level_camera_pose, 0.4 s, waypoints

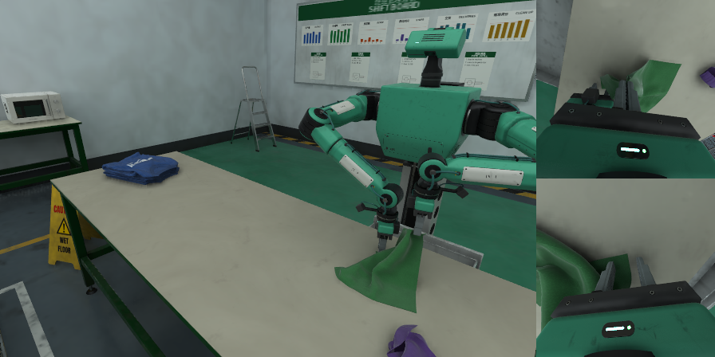R 407 640 923, 0 100 -2, 33 2 94, 40. L 464 499 818, 0 100 1, -44 1 -90, 2. Base. Camera 1459, 0 37 93, 100 0 0
R602660481500600498533502594040 L616625455500600501456501410002 B500500500

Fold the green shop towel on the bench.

R602661481499600498533502594040 L616625455500600501457500410001
